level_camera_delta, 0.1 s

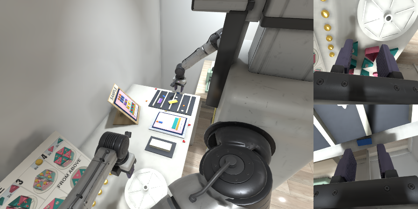R 152 734 998, 0 100 0, -89 0 46, 40. L -147 579 271, 0 100 0, 94 0 -34, 44. Base. Camera 763, -2 67 74, 100 4 0

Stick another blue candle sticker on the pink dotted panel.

R500516500 L500500500 B500500500
